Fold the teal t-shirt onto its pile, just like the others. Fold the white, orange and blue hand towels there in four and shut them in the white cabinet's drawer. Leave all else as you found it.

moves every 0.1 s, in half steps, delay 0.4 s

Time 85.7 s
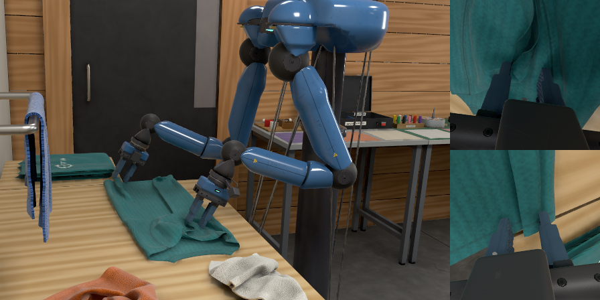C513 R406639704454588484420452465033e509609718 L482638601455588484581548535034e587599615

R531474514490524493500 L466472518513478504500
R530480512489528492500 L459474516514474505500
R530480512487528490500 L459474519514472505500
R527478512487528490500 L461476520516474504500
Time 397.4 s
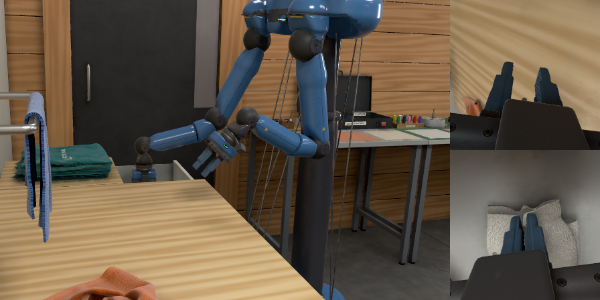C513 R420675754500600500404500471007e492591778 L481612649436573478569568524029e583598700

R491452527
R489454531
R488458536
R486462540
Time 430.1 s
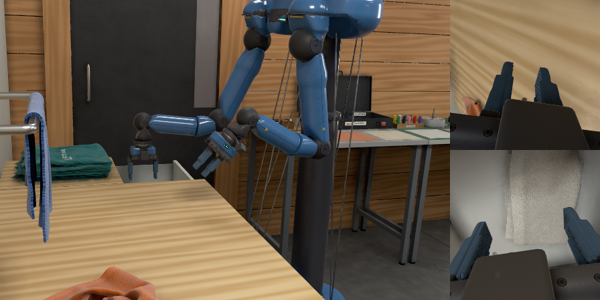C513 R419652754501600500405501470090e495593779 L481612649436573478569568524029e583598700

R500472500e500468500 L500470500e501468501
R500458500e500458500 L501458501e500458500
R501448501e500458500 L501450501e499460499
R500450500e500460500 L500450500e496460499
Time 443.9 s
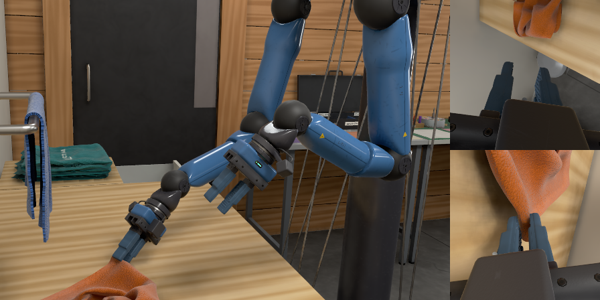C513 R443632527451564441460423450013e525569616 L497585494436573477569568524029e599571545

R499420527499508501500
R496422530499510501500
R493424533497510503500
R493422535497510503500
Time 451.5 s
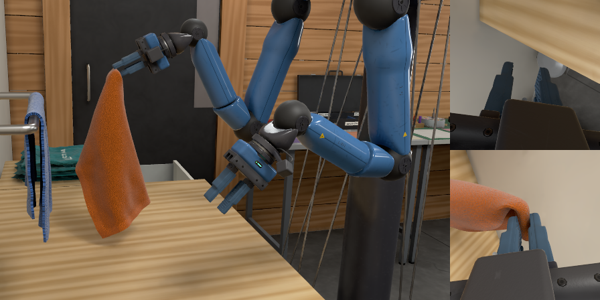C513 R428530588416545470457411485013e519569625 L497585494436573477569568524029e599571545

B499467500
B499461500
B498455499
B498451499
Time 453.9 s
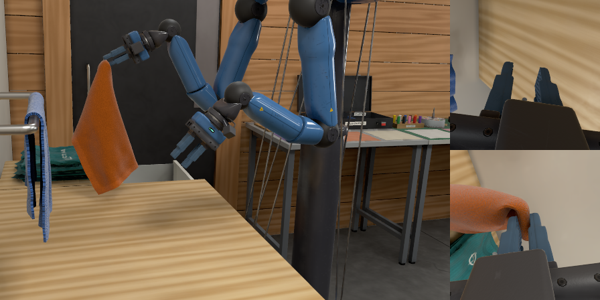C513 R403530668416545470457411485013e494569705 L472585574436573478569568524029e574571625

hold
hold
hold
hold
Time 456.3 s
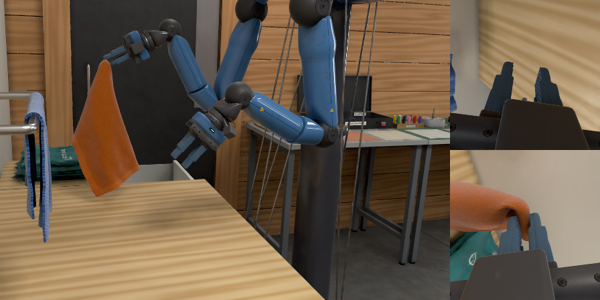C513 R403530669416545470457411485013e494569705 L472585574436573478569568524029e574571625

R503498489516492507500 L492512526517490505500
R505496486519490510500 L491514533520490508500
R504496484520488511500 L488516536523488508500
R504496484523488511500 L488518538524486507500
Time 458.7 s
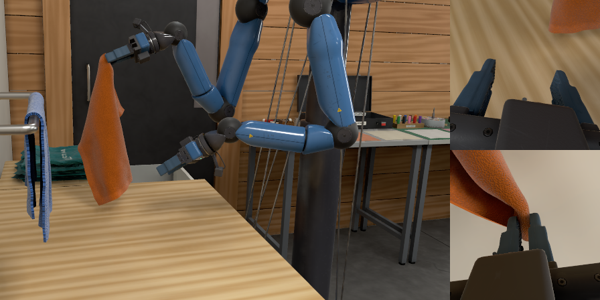C513 R408527650414537466517457411013e497568699 L456605619417556503516518597069e584568613

R503498494510494504500 L496506516510494504500
L499504510
R501500499
hold
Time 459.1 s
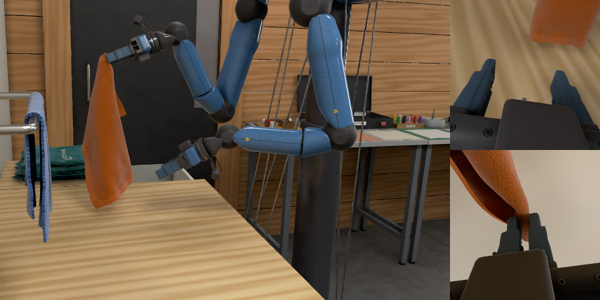C513 R409526647414536464526472408013e497568698 L453608625414551505507503600069e582569610

L500498500
hold
hold
R500498503 L500500500
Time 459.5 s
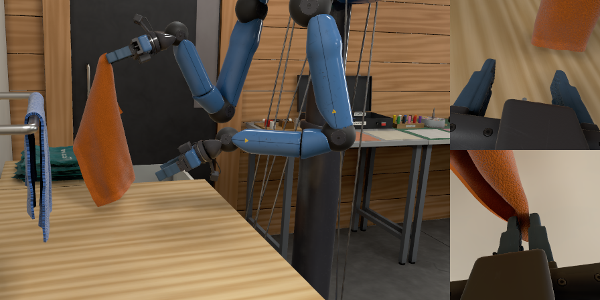C513 R409526646414536464528475407013e497568698 L453608627413550505505500600069e582569610

hold
hold
hold
hold
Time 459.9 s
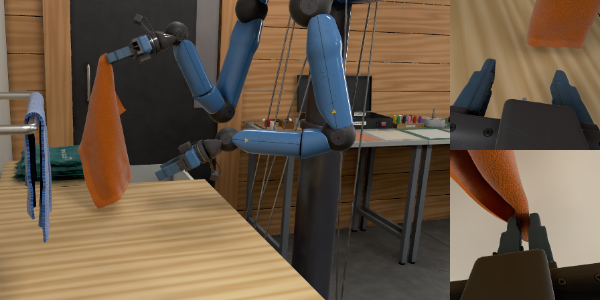C513 R409526646414536464528475407013e497568698 L453608627413550505505500600069e582569610

hold
hold
hold
hold
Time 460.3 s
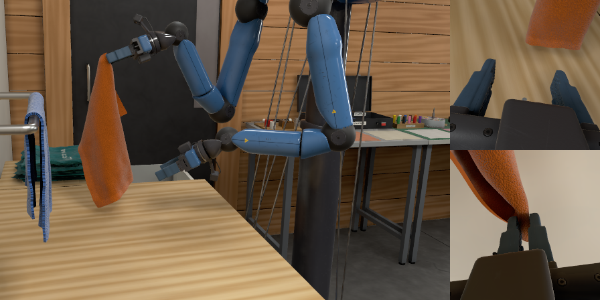C513 R409526646414536464528475407013e497568698 L453608627413550505505500600069e582569610

hold
hold
hold
hold
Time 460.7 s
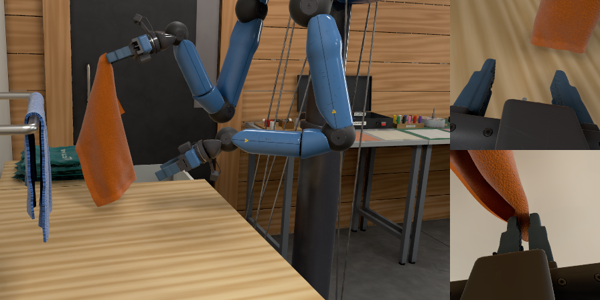C513 R409526646414536464528475407013e497568698 L453608627413550505505500600069e582569610

hold
hold
hold
hold
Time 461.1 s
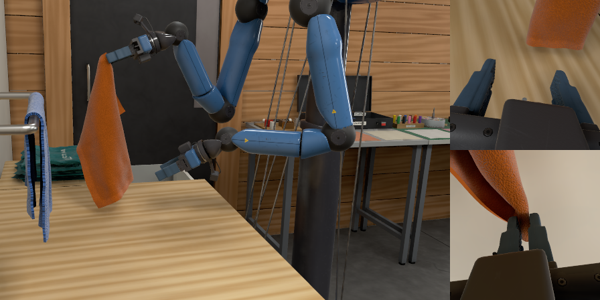C513 R409526646414536464528475407013e497568698 L453608627413550505505500600069e582569610

hold
hold
hold
hold
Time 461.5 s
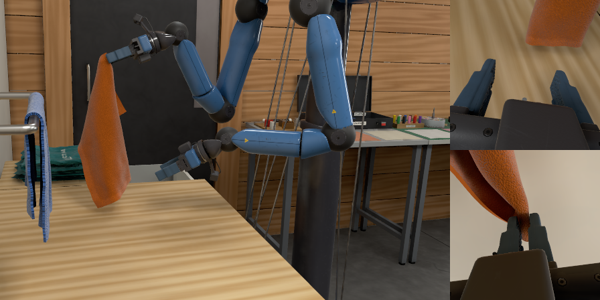C513 R409526646414536464528475407013e497568698 L453608627413550505505500600069e582569610

hold
hold
hold
hold
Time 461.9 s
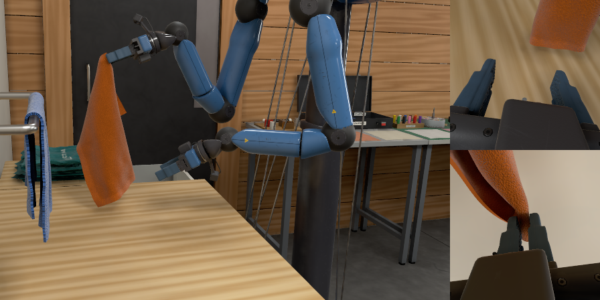C513 R409526646414536464528475407013e497568698 L453608627413550505505500600069e582569610

hold
hold
hold
hold
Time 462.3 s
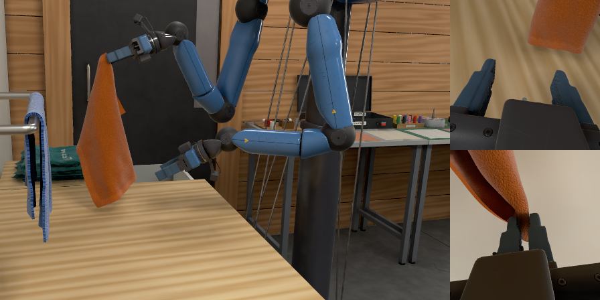C513 R409526646414536464528475407013e497568698 L453608627413550505505500600069e582569610

hold
hold
hold
hold
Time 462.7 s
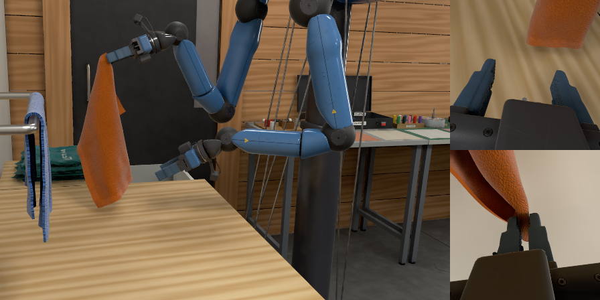C513 R409526646414536464528475407013e497568698 L453608627413550505505500600069e582569610

hold
hold
hold
hold
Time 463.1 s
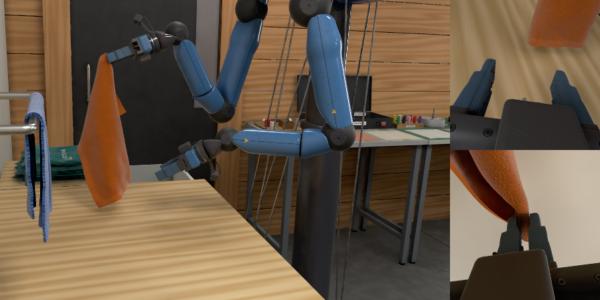C513 R409526646414536464528475407013e497568698 L453608627413550505505500600069e582569610

hold
hold
hold
hold
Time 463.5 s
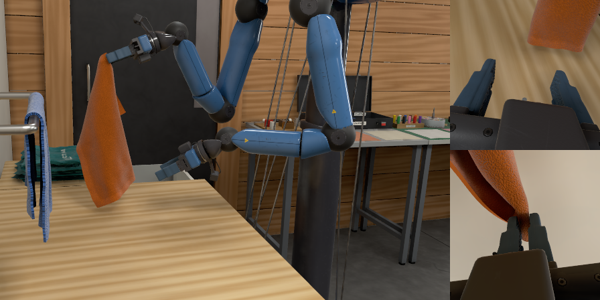C513 R409526646414536464528475407013e497568698 L453608627413550505505500600069e582569610

hold
hold
hold
hold
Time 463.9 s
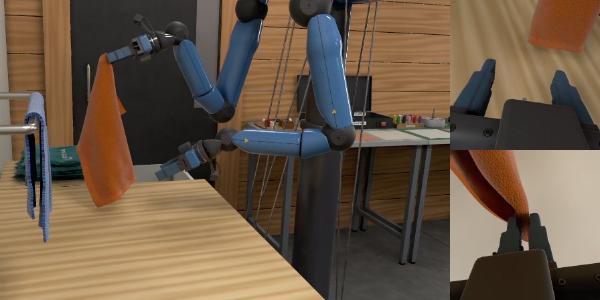C513 R409526646414536464528475407013e497568698 L453608627413550505505500600069e582569610

hold
hold
hold
hold
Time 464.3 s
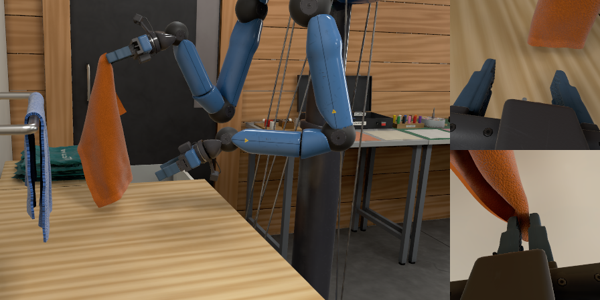C513 R409526646414536464528475407013e497568698 L453608627413550505505500600069e582569610

hold
hold
hold
hold
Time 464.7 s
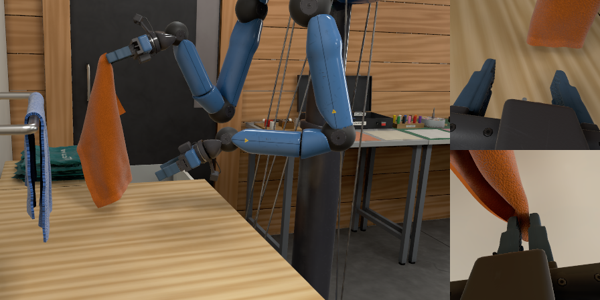C513 R409526646414536464528475407013e497568698 L453608627413550505505500600069e582569610

hold
hold
hold
hold
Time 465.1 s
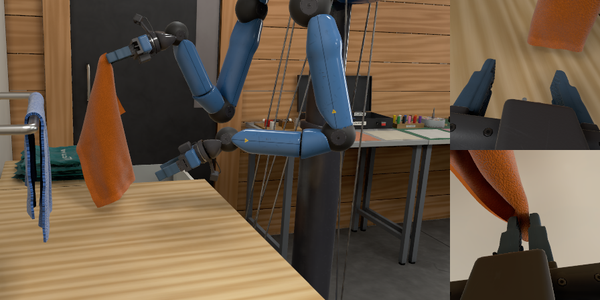C513 R409526646414536464528475407013e497568698 L453608627413550505505500600069e582569610

hold
hold
hold
hold
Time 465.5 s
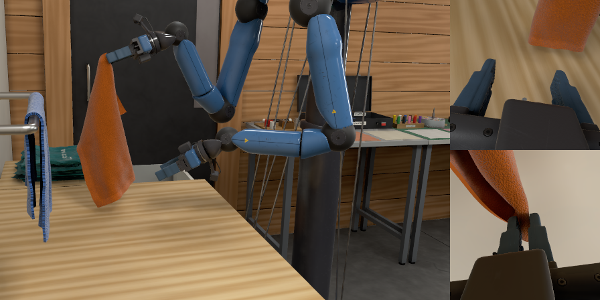C513 R409526646414536464528475407013e497568698 L453608627413550505505500600069e582569610

hold
hold
hold
hold
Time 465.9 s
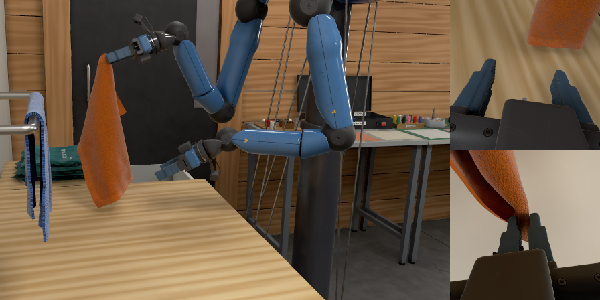C513 R409526646414536464528475407013e497568698 L453608627413550505505500600069e582569610

hold
hold
hold
hold
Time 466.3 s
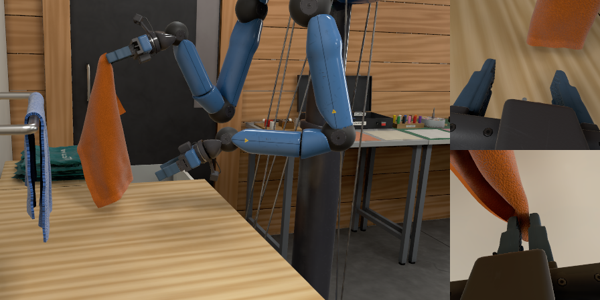C513 R409526646414536464528475407013e497568698 L453608627413550505505500600069e582569610

hold
hold
hold
hold
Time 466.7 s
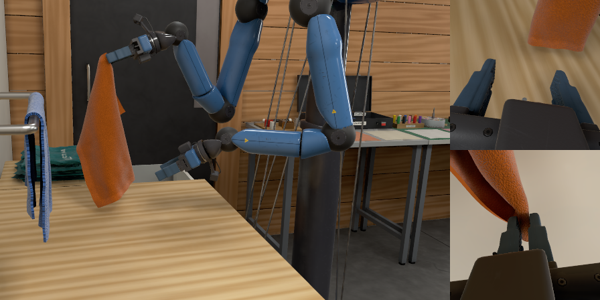C513 R409526646414536464528475407013e497568698 L453608627413550505505500600069e582569610

hold
hold
hold
hold
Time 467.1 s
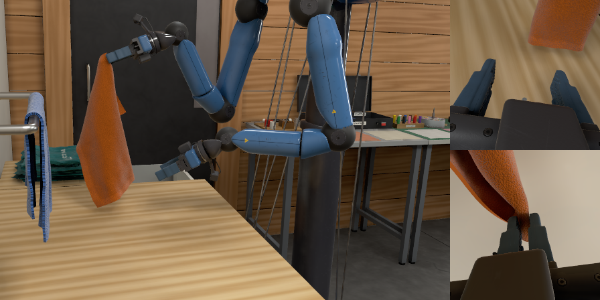C513 R409526646414536464528475407013e497568698 L453608627413550505505500600069e582569610

hold
hold
hold
hold
R506500497499500499500 L504498490500500497476
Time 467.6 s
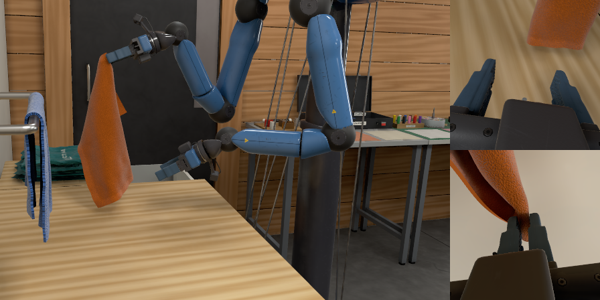C513 R409526646414536464528475407013e497568698 L453608627413550505505500600069e582569610

R511502491497502497500 L511498480499500496500
R517502488497502497500 L517498474497500494500
R521502484496502496500 L519498469494502492500
R524502481494504494500 L521496461493502490500
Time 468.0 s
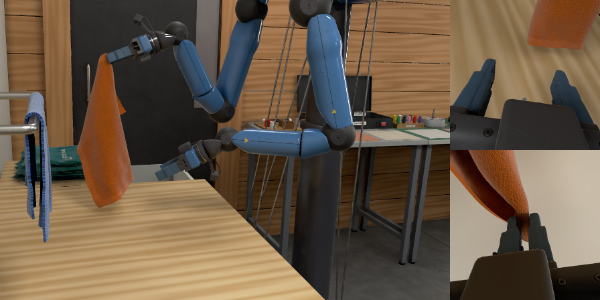C513 R409526646414537464528474408013e497568698 L453608626414550505505500600069e582569610

R525504480493504493500 L523496456494502489500
R531506477491504492500 L529496450493502487500
R534506474491504492500 L530496446491502486500
R535504473491506492500 L533496443491502486500
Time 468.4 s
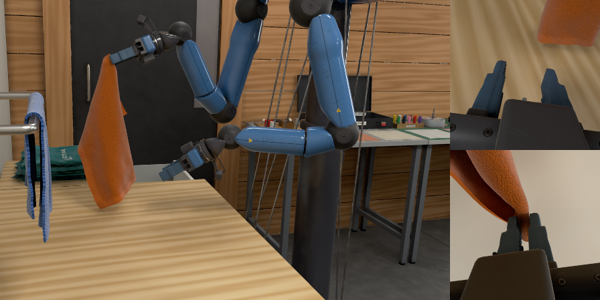C513 R414527643415538464525470408013e499568697 L457608619417556504507504600045e586568613

R535504473491506492500 L536496440493502485500
R536506471491504492500 L534494439493502485500
R536506471490504493500 L532494439491502486500
R535508475490506493500 L532496442490502485500
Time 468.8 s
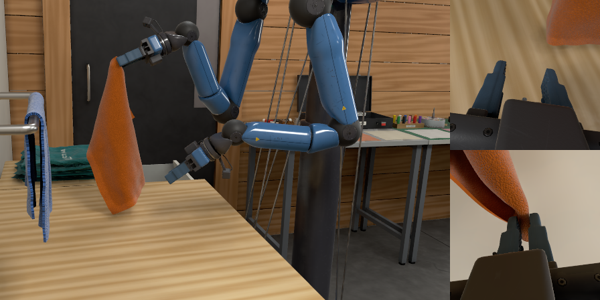C513 R421528637416541465520463409013e501568694 L464607607423564502509508599045e588567620

R532510481490506490500 L529496444491502483500
R524514498490506487500 L520500453490504482500
R516522518488508486500 L509502464488508480500
R508530538486510483500 L498504476488510478500
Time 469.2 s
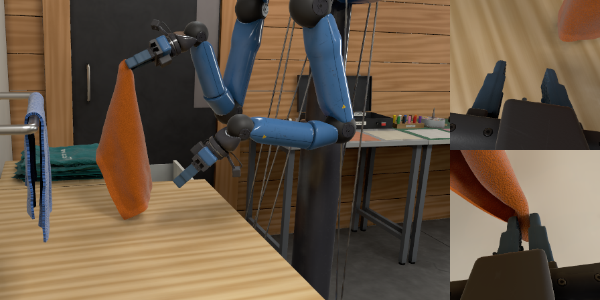C513 R429530631417543465514456411013e504568692 L472606594431572499512513598045e585567628

R502534552487512482500 L490504485488512475500
R498534559488512483500 L487506493490514476500
R495534559490510485500 L486506500491514480500
R492532560493508487500 L483506509491512483500
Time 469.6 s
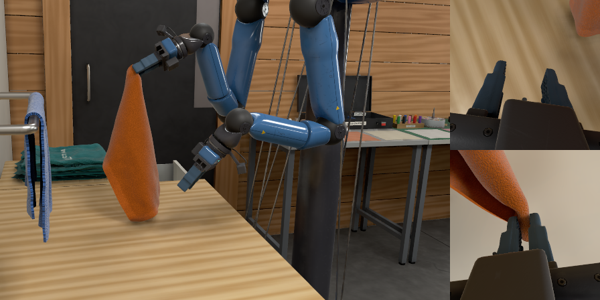C513 R433535634420549466503447416013e506570695 L474606586443582497520518596045e577570627

R490530560494506489500 L482506516493512485500
R488528561494506489500 L482506519496512485500
R488528561496508490500 L482506519497512486500
R488530561497508489500 L483506520496512487500
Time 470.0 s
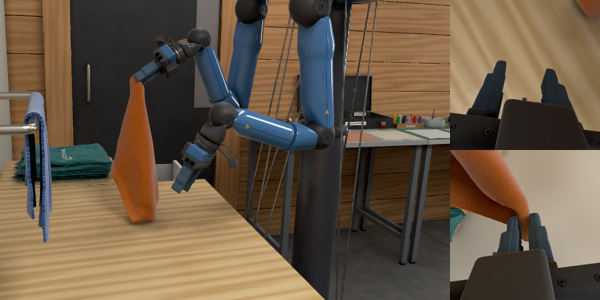C513 R432543648424556468490441420013e510572705 L471608585456590495533521592045e568572620

R488530558497506489500 L483504520494512486500
R488528558496506490500 L482506519496512485500
R490530560496508490500 L482506519497512486500
R490530560496508490500 L482504522497512489500
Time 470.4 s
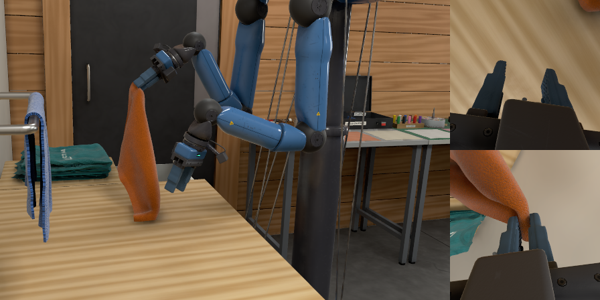C513 R429549661427561470481439423013e514573712 L467609590466594496544520587045e561573616

R490532560496506490500 L482504524497510489500
R491534558494506492500 L482506524498510490500
R492534557494506492500 L481506526500508492500
R492532557496506490500 L482504527500508492500
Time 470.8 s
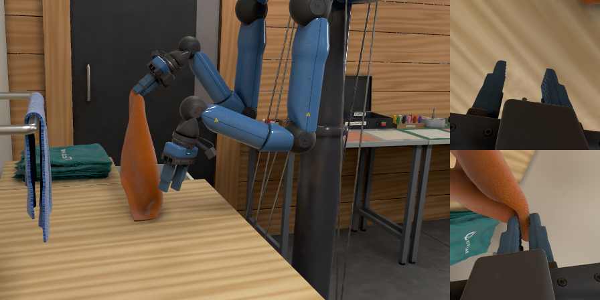C513 R427556674431566471472438427013e519573716 L463610594475597495554518582045e553573614

R491532555496506490500 L483504526500508492500
R491530550496504493500 L483504523500508492500
R492526543497504494500 L485504521501508493500
R495522537497504494500 L489504517500506494500
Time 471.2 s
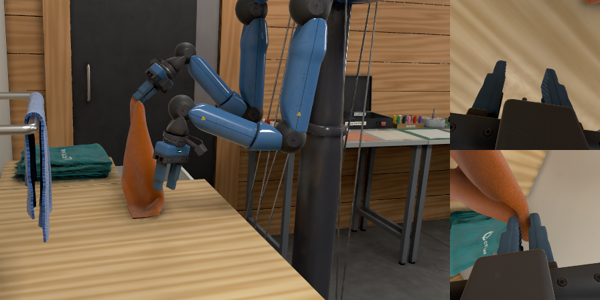C513 R424564687434570471464437431013e524573717 L459612600482598496561514578045e546573613

R496520533497504494500 L489502514500504494500
R496514527499504496500 L492502511501504496500
R497510520499502496500 L493502510500504497500
R499506510
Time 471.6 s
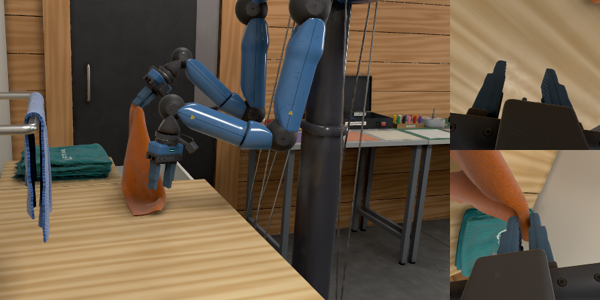C513 R423569696437572471460437433013e525573717 L456613604487599497565511575045e541572613

hold
hold
hold
hold
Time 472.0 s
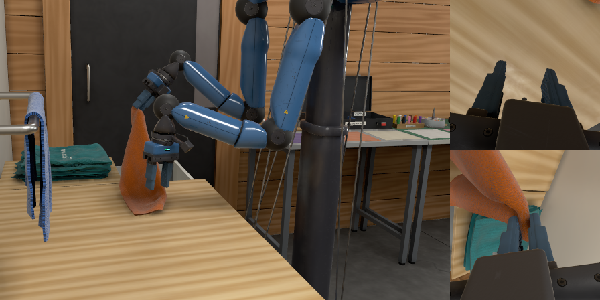C513 R422572701439573470456437435013e525573716 L454613607490599497568509573045e538571613

hold
hold
hold
hold
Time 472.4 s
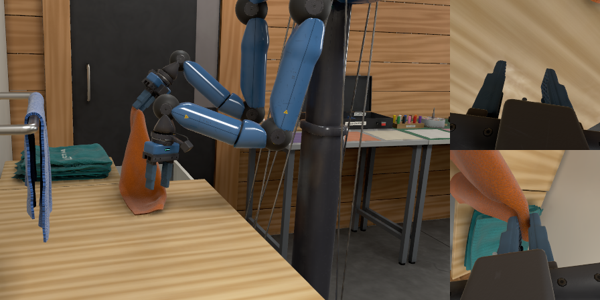C513 R422573701439573471456438435013e525573716 L454613607490599497568509573045e538571613

hold
hold
hold
hold
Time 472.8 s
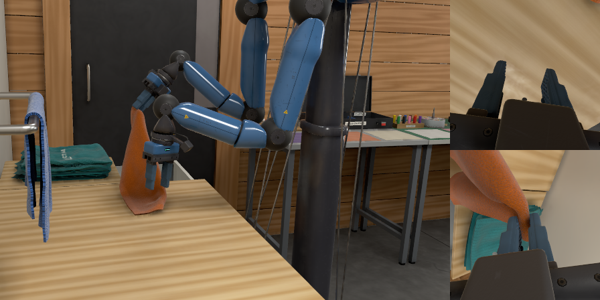C513 R422573702439573471456438435013e525573716 L454613607490599497568509573045e538571613

hold
hold
hold
hold
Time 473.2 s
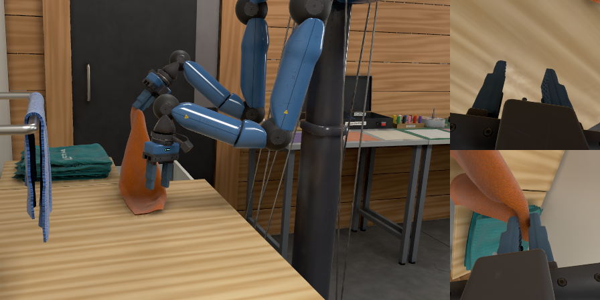C513 R422573701439573471456438435013e525573716 L454613607490599497568509573045e538571613

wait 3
L493506513501506499497
L486516529500512497500
L479524541501516496500
L474528553501520496500
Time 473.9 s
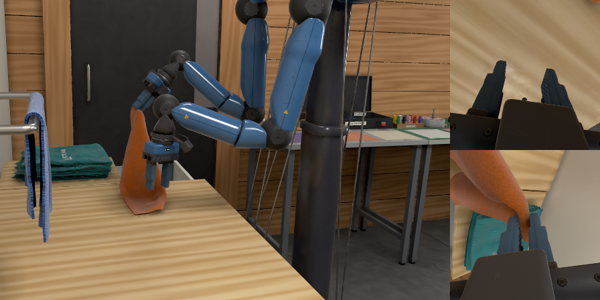C513 R422573701439573471456438435013e525573716 L454613607490599497568509573045e538571613

L471530556500524494500
L471530556500524494500
L473530557503522494500
L474532556503522494500
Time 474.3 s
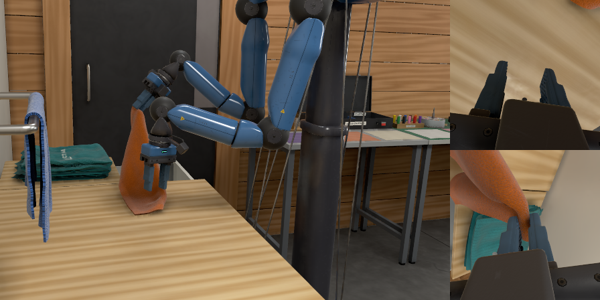C513 R422572701439573471456438435013e525573716 L451617612492600498573507568042e534571614

L474534553501524496500
L477536547501522496500
R501500501 L482546538500514497500
L486554529
